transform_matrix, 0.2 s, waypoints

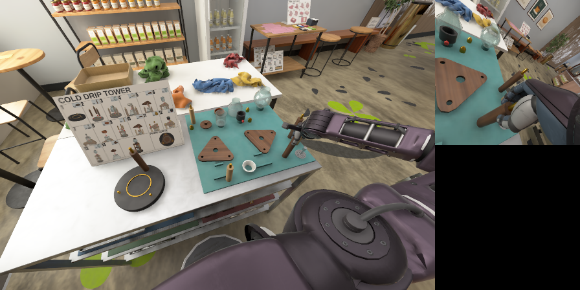R 310 -492 942, 0 0 -100, 57 -82 0, 18, tips 13 24 104, 20 54 105, 5 56 105, -8 34 51, -18 33 46. Base. Head -28 52. Camera 116 -39 1394, 55 -29 -78, -46 -89 0
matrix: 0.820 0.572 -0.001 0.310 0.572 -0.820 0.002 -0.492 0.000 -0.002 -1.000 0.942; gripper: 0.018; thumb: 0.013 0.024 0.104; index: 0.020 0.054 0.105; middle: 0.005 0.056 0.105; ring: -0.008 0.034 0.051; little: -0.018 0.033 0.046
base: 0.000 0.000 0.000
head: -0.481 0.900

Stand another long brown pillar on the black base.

matrix: 0.812 0.584 -0.005 0.315 0.584 -0.812 -0.001 -0.483 -0.005 -0.002 -1.000 0.972; gripper: 0.004; thumb: 0.014 0.037 0.100; index: 0.019 0.047 0.103; middle: 0.005 0.048 0.102; ring: -0.008 0.034 0.049; little: -0.017 0.033 0.045
